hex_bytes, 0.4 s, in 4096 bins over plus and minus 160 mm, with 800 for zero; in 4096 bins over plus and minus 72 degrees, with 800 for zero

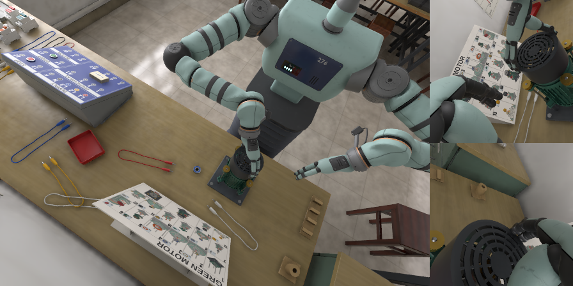R 210 642 262, 0 100 0, 24 0 -97, 81, tips 13 -14 101, 18 100 96, 3 99 100. L 385 556 196, 0 100 0, 97 0 24, 81, tips 13 10 103, 20 -89 104, 5 -89 105. Base. Camera 1659, 13 89 44, 99 -15 0

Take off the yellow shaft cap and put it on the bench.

8018066DA800800800000800800800800800800800800800800800800800800800000800800800800800800800800800800800800
